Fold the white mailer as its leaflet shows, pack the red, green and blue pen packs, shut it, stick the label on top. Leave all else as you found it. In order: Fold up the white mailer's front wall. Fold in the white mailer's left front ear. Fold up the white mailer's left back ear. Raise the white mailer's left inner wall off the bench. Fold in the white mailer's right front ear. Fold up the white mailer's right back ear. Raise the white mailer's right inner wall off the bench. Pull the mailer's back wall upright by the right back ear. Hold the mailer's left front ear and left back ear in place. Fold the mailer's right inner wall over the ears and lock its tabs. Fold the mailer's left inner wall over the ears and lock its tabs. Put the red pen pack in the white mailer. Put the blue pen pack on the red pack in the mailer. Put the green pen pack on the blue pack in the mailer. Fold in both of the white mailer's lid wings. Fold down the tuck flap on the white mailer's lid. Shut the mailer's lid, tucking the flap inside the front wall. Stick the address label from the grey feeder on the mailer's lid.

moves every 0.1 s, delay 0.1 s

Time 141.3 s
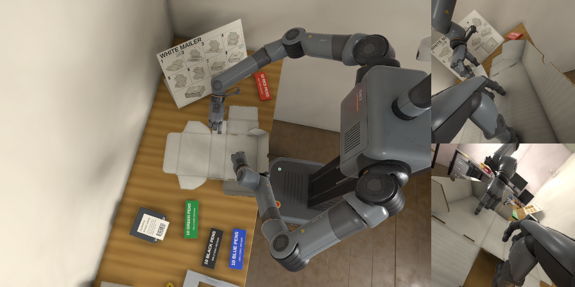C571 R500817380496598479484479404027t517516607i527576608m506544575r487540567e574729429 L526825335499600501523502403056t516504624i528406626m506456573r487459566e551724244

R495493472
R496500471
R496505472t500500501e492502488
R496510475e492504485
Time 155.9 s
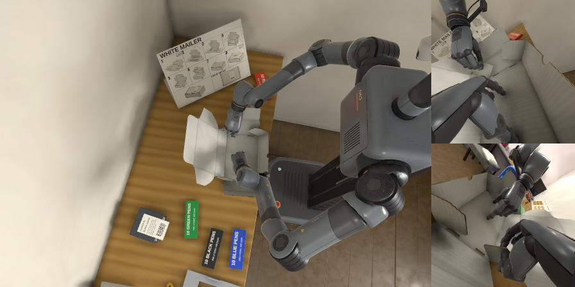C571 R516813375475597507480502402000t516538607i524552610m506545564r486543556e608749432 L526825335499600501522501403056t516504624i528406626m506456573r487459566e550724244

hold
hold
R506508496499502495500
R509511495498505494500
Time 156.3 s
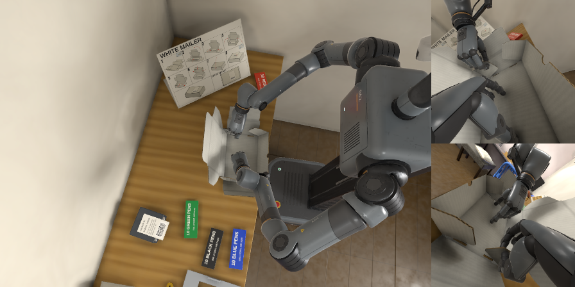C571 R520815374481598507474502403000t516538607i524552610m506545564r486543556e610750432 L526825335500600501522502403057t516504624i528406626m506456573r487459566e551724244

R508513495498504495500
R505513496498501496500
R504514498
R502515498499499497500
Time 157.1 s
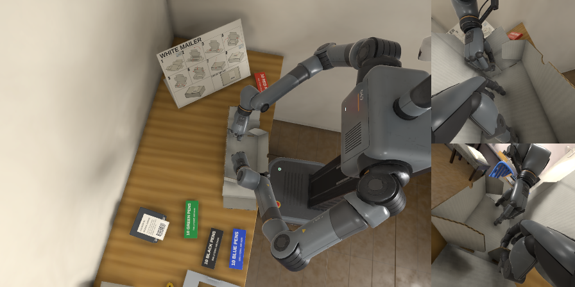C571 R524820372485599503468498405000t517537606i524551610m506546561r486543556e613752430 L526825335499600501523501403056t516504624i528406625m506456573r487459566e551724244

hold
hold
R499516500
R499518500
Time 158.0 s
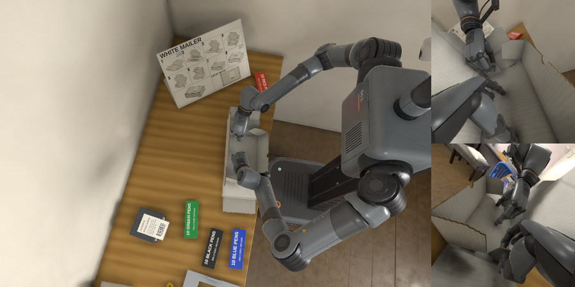C571 R524820372485599503468498405000t516536606i524551610m506546561r486543556e613752430 L526825335499600501523501403056t516503624i528405625m506456573r487459566e551724244

L503502492t502494501i500504501m500500497r500500497
L502493493t503496501
L500483496t501493500i499509501m500500497r500500497
L503474496t501481500i499518500m500500497r500500498
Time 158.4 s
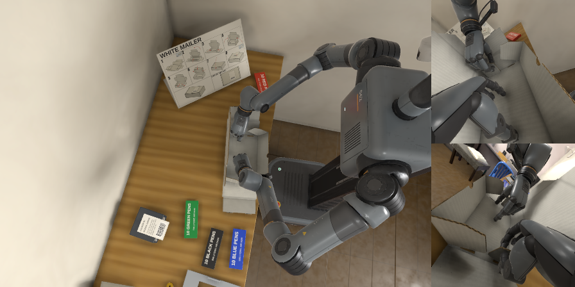C571 R523820372485599503468498405000t516536606i524550609m506546561r486543556e613752430 L528823333499600500523500403049t517498625i528409626m506456570r487459563e551722241

L506471495t500506499i501494499m500500501r500500501
L504481497t500506498i501494498m500500506r500501505
Lt500505494i501498492m500500506
Lt500492487i499508489r500500503
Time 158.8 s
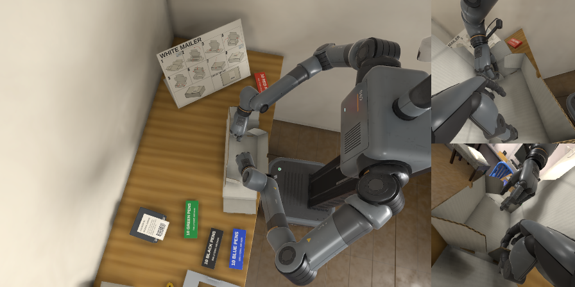C571 R523820372485599503469498405000t516536606i524550609m506546561r486543556e612752430 L531812331499600500523500403046t517496624i527410625m506456573r487460565e552715236

R497502501500500500500 L497501501t500489485i499511485
Lt500490489i499510490
Lt500490495i499510495
L500501499t501494499i500505498m500500499r500500499
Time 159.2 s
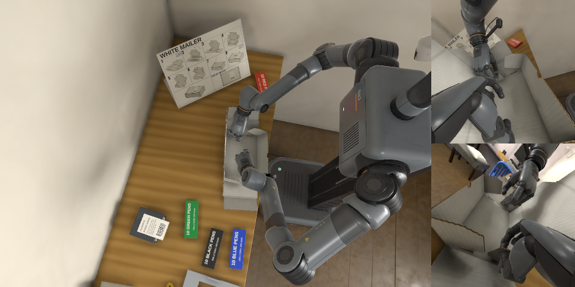C571 R522819372484599503468498405000t516537607i524550609m506546562r486543556e613752430 L530813331499600500523500403026t517483609i527425610m506456575r487460567e552715236

Lt501483495i499515494m500500497r500500497
Lt502478492i498520490
R502512500500499497500 L501491498t499505500i500498501m500501500r500500499
R505522501500498495500 L506477496t499511503i501490505m500500502r500500502
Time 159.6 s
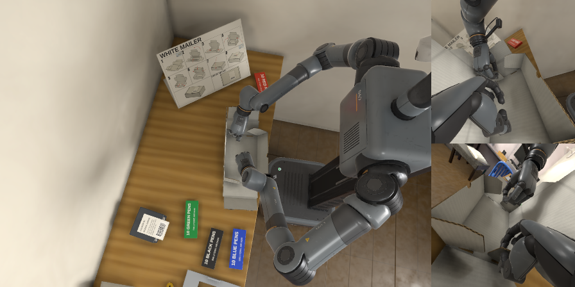C571 R522819372485599503468498405000t516537607i524550610m506546562r486543556e613752430 L530812331499600500523500403000t519464603i525443602m506456572r487460564e552714236

R505524502500498495500 L508477490503499505500t499512504r500500503
R504523502 L508489483508499511500r500500502
L507498478510499515500m500500501
L506500479509499515500
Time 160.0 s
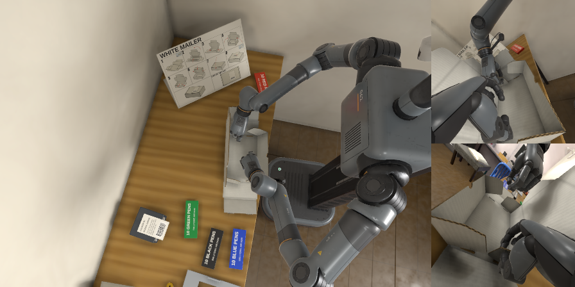C571 R523820371485599503469498405000t516536606i524550609m506546561r486543556e612752430 L534804326488599507523510403017t517477608i526430609m506456574r487460567e560713226

L505499482508499514500
R505522503500499495500i499481483 L505499483508500514500
L505500484508500513500
L503502486506499510500
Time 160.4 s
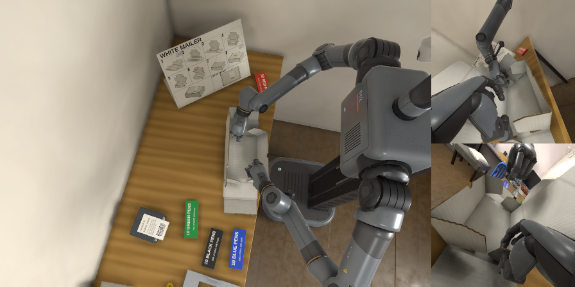C571 R523820371486599503469499405000t516536606i524550609m506546560r486543556e611752430 L537802318468593519519527406017t517477608i526430609m506456575r487460567e587724216

L500503491
hold
L496502501500500500500
hold
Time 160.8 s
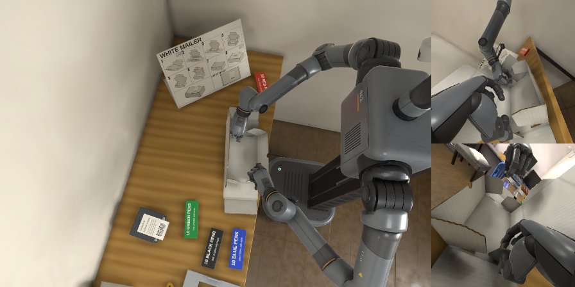C571 R523820371486599503470499405000t516536606i524550609m506546560r486543556e611752430 L538802315461589523518532407017t517477608i526430609m506456575r487460567e602729215

hold
hold
hold
L497501502
hold
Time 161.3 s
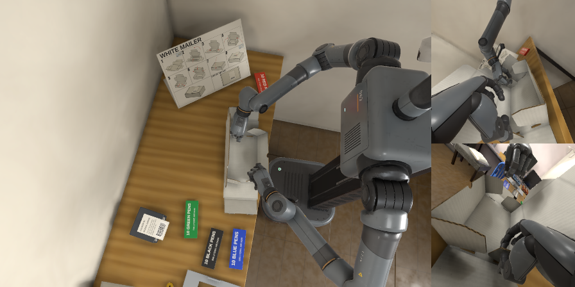C571 R523820371486599503470499405000t516536606i524550609m506546560r486543556e611752430 L538802315461589523518532407017t517477608i526430609m506456575r487460567e602729215

hold
hold
L497509501500498499500t500499500i500501500
L498517500500497498500t500496499i500503499m500500498r500500499
L498518500500498498500t500495500i500505500m500499500r500500501
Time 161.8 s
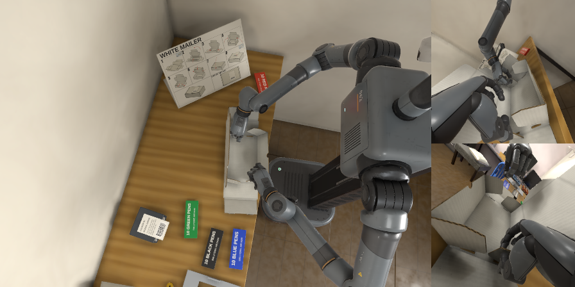C571 R523820371486599503470499405000t516536606i524550609m506546560r486543556e611752430 L538803315461589523519532407017t517477608i526430609m506456575r487460567e603731216

L497516500m500500501r500500501
L497516501i500503501m500500501
L498515501t500502500i500501500r500500499
L498510501t500499499i500503499m500500498r500500498
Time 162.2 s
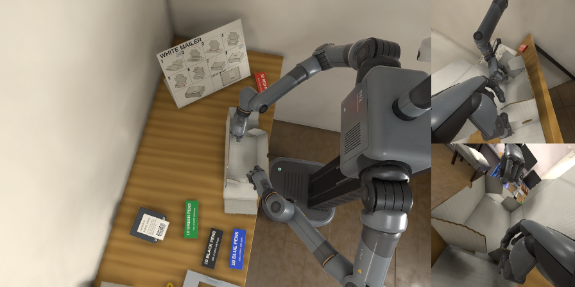C571 R523820371486599503470499405000t516536606i524550609m506546560r486543556e611752430 L538810315462590522521532408010t517472608i526435609m506456575r487460567e605735219

Lt500500499i500501500m500500499r500500499
Lt500498499i500502499
Lt500497499i499504499m500500497r500500497
Lt501495499i500506498
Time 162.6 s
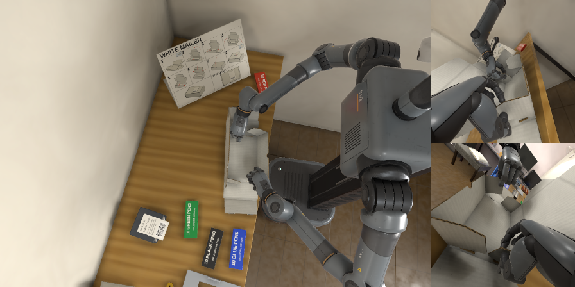C571 R523820371486599503470499405000t516536606i524550609m506546560r486543556e611752430 L538813315462590522521532408008t517472607i525438608m506456574r487460566e606737220

Lt501495499i500506498m500500497r500500497
Lt501495499i500504499m500500497r500500497
Lt499499502i500501503m500500504r500500504
Lt499499502i500502503
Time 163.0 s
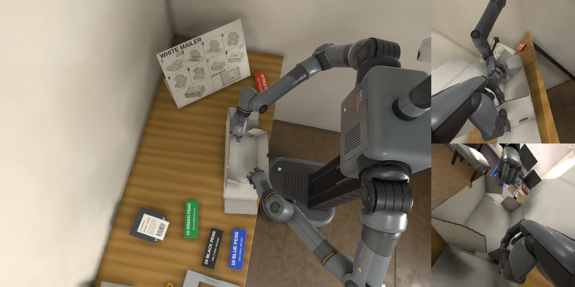C571 R523820371486599503470499405000t516536606i524550609m506546560r486543556e611752430 L538813315462590522521532408000t518466606i525444606m506456570r487460562e606737220

Lt499498502i500503502
Lt500496500i500505500
Lt500495500i500504500
Lt500495500
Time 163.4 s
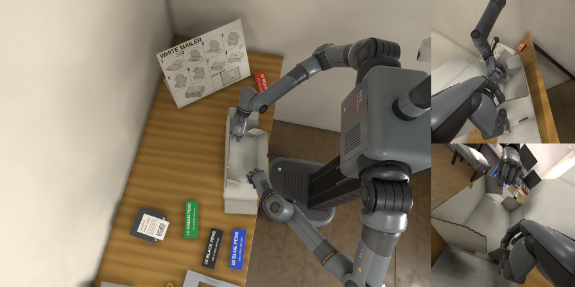C571 R523820371486599503470499405000t516536606i524550609m506546560r486543556e611752430 L538813315462590522521532408000t517464608i524447609m506456575r487460567e606737220

Lt500499499i500502498
Lt501497497i500505496m500500498r500500498
Lt501494496i499507495m500500497r500500497
Lm500500497
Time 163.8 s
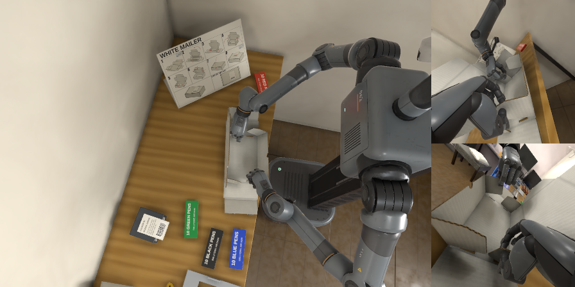C571 R523820371486599503470499405000t516536606i524550609m506546560r486543556e611752430 L538813315462590522521531408000t517463607i524448609m506456574r487460566e606737220

Lm500500497r500500497
Lm500500497r500500497
Lm500500497r500500497
Lm500500497r500500497
hold
Lm500500497r500499497
hold
Lm500500497r500499498
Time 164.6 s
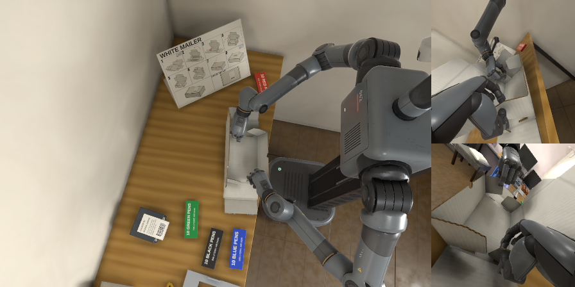C571 R523820371486599503470499405000t516536606i524550609m506546560r486543556e611752430 L538813315462590522521531408000t517463607i524449609m506456566r487459559e606737220

hold
hold
L490505502504501495500m500499499r500499499
L483508502508502489500
L480511501509502487500
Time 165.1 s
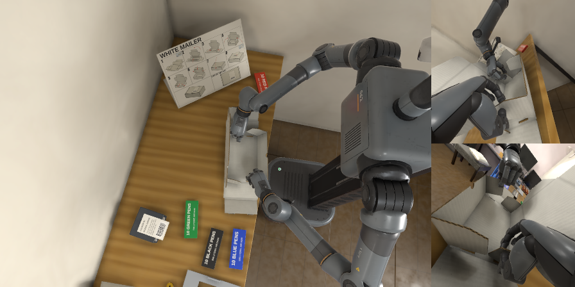C571 R523820371486599503470499405000t516536606i524550609m506546560r486543556e611752430 L536814315467591526522534409000t517463607i524448609m506455564r487458557e604737220

L481512501509502488500e478505508
L483513501508501488500e481507509
L485514501507500488500e480505509
L490512501504500491500e485503507
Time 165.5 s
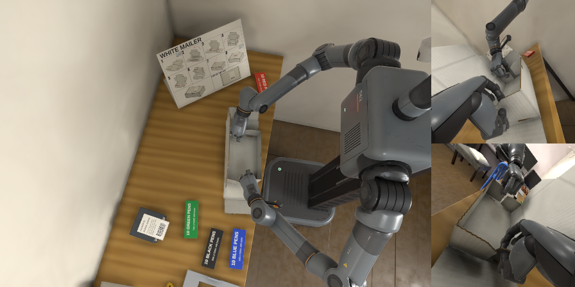C571 R523820371486599503470499405000t516536606i524550609m506546560r486543556e611752430 L530818316484591538527541413000t517463607i524447609m506455563r486457556e593738223

L495510500501500495500e492502505
L497510500500500496500
L498512500499500496500
L498515500499500496500
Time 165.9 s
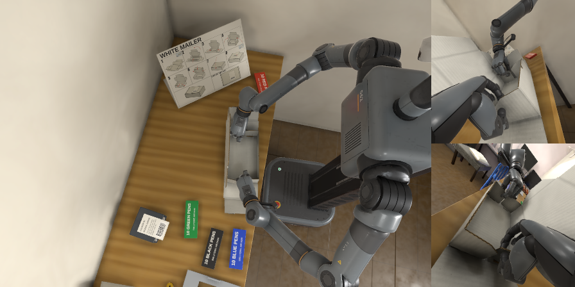C571 R523820371486599503470499405000t516536606i524550609m506546560r486543556e611752430 L529820316492591540530541414000t516463606i524447609m506455563r486457556e587738225

L498518500499500495500
hold
hold
R503520503t504518492i499485488m500500502 L498516497t502491497i499510494r500500501
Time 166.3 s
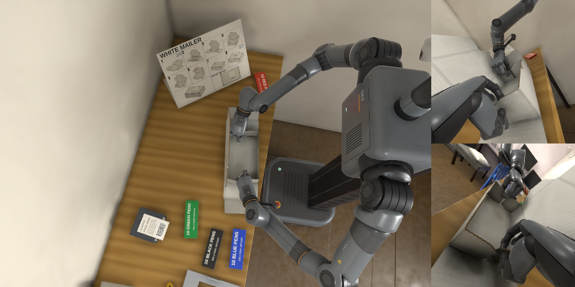C571 R523820371486599503470499405000t516536606i524550609m506546560r486543556e611752430 L529820316492591540530541414000t516463606i524447609m506455563r486458556e587738225

R502517502500500497500t501506498i499494497m500500501 L498514496t504485493i499516489m500501501r500500502
R502514501t500499500i500501500 L498514496t505479488i499522484r500500501
R501511501t500498500 Li498522483
R500508501500499498500t500498500i500503500m500500501 Lm500499500
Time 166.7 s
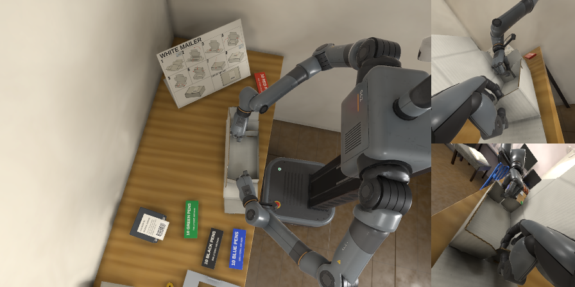C571 R523820371486599503469499405000t516535606i524550609m506546560r486543556e611752430 L529820316492591540530540414000t516462606i524447609m506456564r486457557e587737224

R499504501t500498500i500503500 Lm500499499r500500499
R499494501t501494501i501508500m500500503r500499502
R498484500t501490502i501512500m500498505r500499505
R496477500t501493502m500499509r500499505
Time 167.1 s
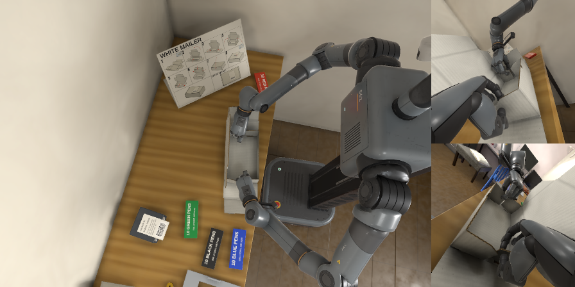C571 R524818371487599503470499405005t516530606i525556609m506546562r487542557e611751430 L529820316492591540530540414000t516462606i524447609m506455563r486457557e587737224

R497475501499501499500t501497501m500498510r500499505
R499467507496503497500t500502500r500499505
R502458513494504494500t500503500m500500505r500499504
R504453516493505492500t500503500r500499503
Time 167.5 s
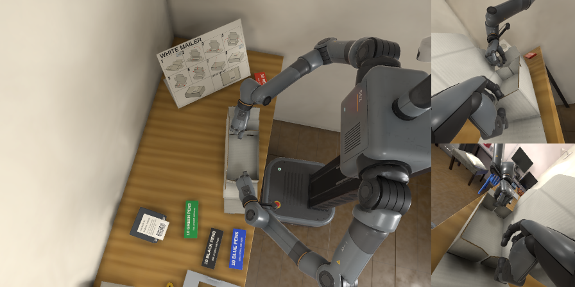C571 R524804372490599500467497406011t517526608i526564609m506543573r487541564e612748434 L529820315493591540531540414000t516462606i524448609m506455563r486457556e587737224

R503456514493505492500
R501474508495503495500
hold
R497502501
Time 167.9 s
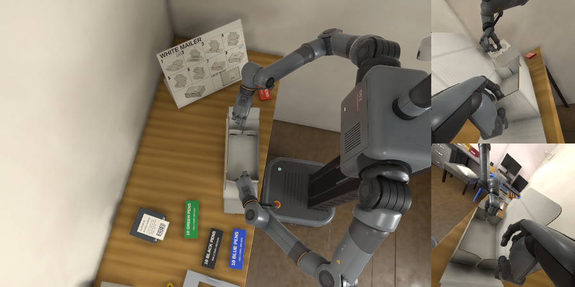C571 R527788377497600492462492408009t517528608i526564609m506544575r487540566e615743441 L529820316493592540531540414000t516462606i524448609m506455563r486457556e587737224

R497502500500500499500 L498513499
hold
hold
Rt500497503i500504505
Rt499487512i501517514
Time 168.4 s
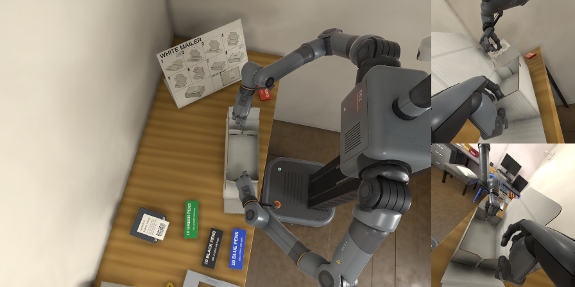C571 R527788377498600492462492408009t517528608i526564609m506544575r487540566e615743441 L529820316493592540531540414000t516462606i524448609m506455563r486457556e586737224

Rt499471515i502531515
Rt500466510i503531508
Rt501473503i502522500
hold
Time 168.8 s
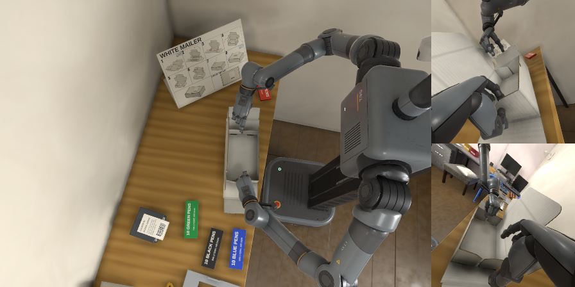C571 R527788377498600492462492408058t516497623i528599625m506544575r487540566e614743441 L529820316493592540531540414000t516462606i524448609m506455563r486457556e586737224

Rt500494499
hold
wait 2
R499503509497508498500t500502501i499493501 L499513500
R502504518494516496500t500508502i499488501
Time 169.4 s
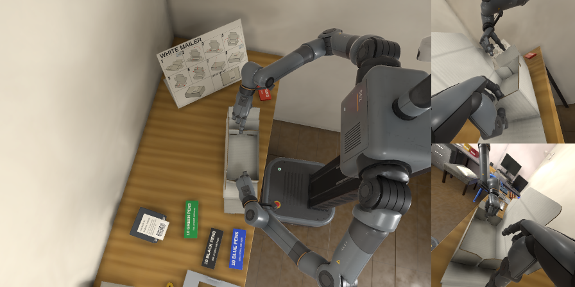C571 R527788377498600492461491409070t517487622i529604624m506544575r487540566e616743441 L529820316493592540531540414000t516462606i524448609m506455563r486457556e587737224

R504504521493518495500t500512502i499485501 L499513501
R504503521493518495500t501513501i499488500e528503499 L499513502
R504504521494519496500t500509500i499488500 L498513502
R504505521494518496500i499490500 L498513501
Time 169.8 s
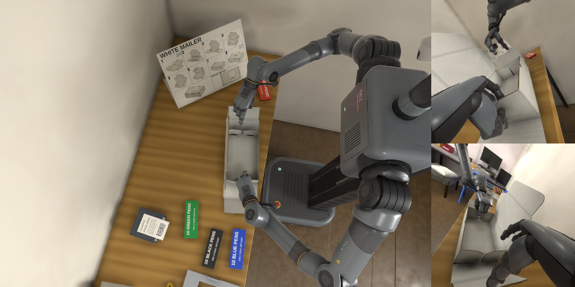C571 R530789385501598483439487422051t517498625i527589625m506544575r487540566e625743442 L529820316493592540531540414000t516462606i524447609m506455563r486457556e586737224

R505505521493518495500t500505499i500495500
R505505522493518495500t500510500i500496500
R505505522494518495500t500511500i500498500
R505505522494518496500t500506500i499490499m500500499r500500499
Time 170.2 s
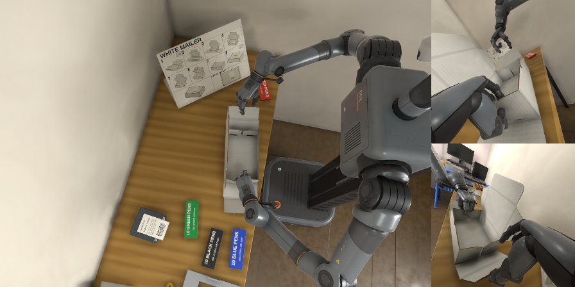C571 R533790394500596472420484443038t517507624i527580625m506544575r487540566e637743441 L529820316493592540531540413000t516462606i524447609m506455563r486457556e586737224

R506505521493518496500t500497500i500499500m500500501r500500501
R507506522493518495500t500501500i500502500m500500501
R507506522494518495500r500500501
R506506521494517496500
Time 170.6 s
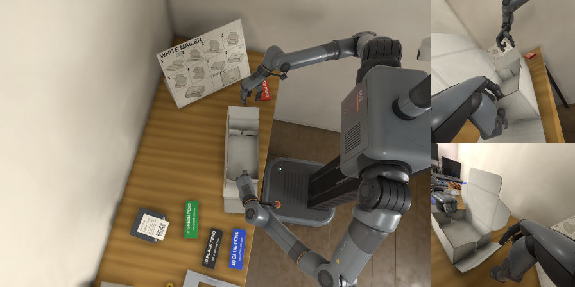C571 R537792403497593463406485469032t517511624i526576625m506544575r487540567e648743438 L529820316493592540531540413000t516462606i524447609m506455563r486457556e586737224

R502504513496511497500
hold
R497501500
hold
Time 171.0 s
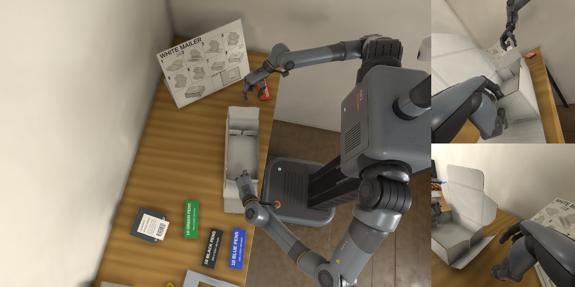C571 R539793408494590458402487486031t517514624i526578625m506544575r487540567e653743435 L529820317493592539531540413000t516462606i524447609m506455563r486457556e586737224

R497503500
R497512499498501504500 L498513500
R496522498495501507500
R497527497494502508500 L499513501
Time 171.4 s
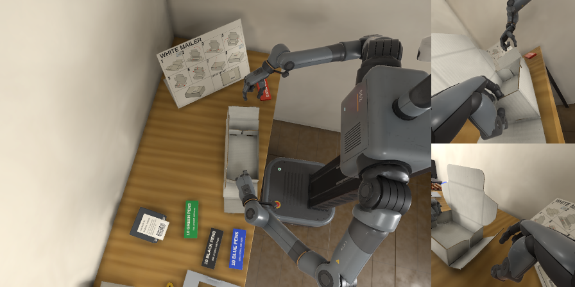C571 R539794408492590457402485486031t517514624i526578625m506544575r487540567e654743434 L529820317493592540531540413000t516462606i524447609m506455563r486457556e586737224

R497527497494502509500
R498528497494502509500m500500499
R497526496493503509500
R498518487493503513500
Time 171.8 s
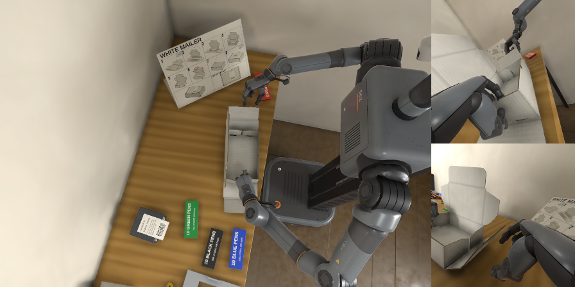C571 R539806406479584449405470490031t517514624i526578625m506544575r487540567e655747429 L529820317493592539531539413000t516462606i524447609m506455563r486457556e586737225

R499509478494504517500
R499506473494505519500
R499506472493505519500
R499506472493504519500
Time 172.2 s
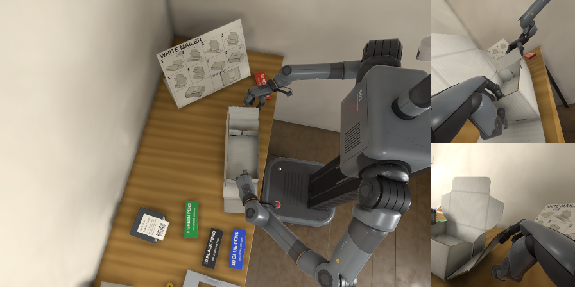C571 R538810398457571443414449500031t517514624i526578625m506544575r487540567e658755414 L529820317493592539531539413000t516462606i524447609m506455563r486457555e586737225

R499505472495505517500e496511459
R497499472499510505500e511498484
R495492473504510492500
R494489472508493492500
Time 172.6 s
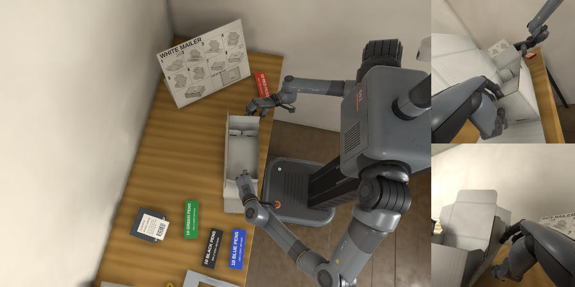C571 R538811386438556445427433512031t517514624i526578625m506544575r487540567e659759397 L529820317494592540531539413000t516462606i524447609m506455563r486457555e586737225

R493491473510475497500
R492498482511471497500
R493501490511475495500
R494502493510478493500i500499500
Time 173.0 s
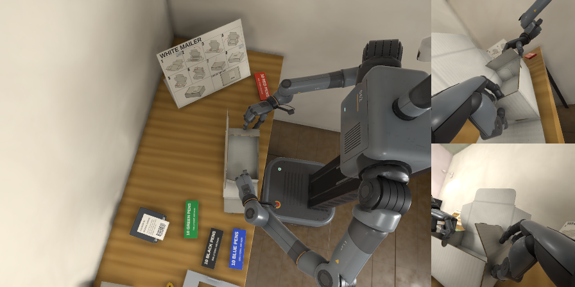C571 R536807376457569441423438485031t517514624i526579625m506544575r487540567e655755416 L529820317494592540531539414000t515462606i524447609m506455563r486457555e586737225

R494502493510479493500e464488537
R494503493512485494500t500501499
R493504494514491495500
R494504494515493496500t501502499i500499500 L498512498500499497500
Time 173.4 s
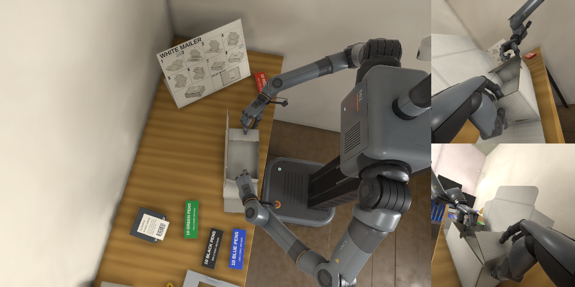C571 R536808373480581444426450454032t516513624i526578625m506544575r487540567e641750432 L529820317494592539531539413000t515462606i524447609m506455563r486457555e586737225

R493503494516494497500
R491505493521494495500t500502500
R488506492526494494500
R487507492529493494500t500502501
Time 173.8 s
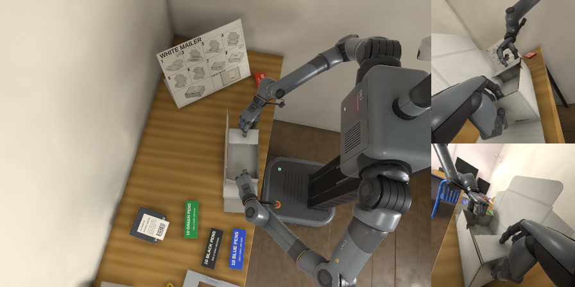C571 R534809371490593465430468436031t517514623i526578625m506544575r487540567e633747437 L529820317494592539531539413000t515462606i524447609m506455563r486457556e586737225

R487507493528494495500
R491506497518497497500
R494504500507499499500
hold
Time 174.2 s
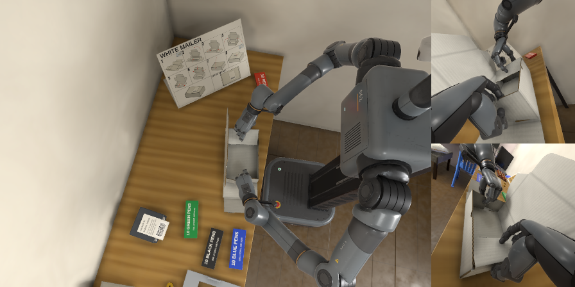C571 R531811370498600500434499425031t517513624i526578625m506544575r487540567e623752432 L529820317494592539532539414000t515462606i524447609m506455563r486457556e586737225

Rt499503500
R497503501499499500500t500501500i500497501
R498505501495493502500i500495500e500496506 L498513497500500500500
R498507501490486504500t500500499e496489513 L498512496500500503500
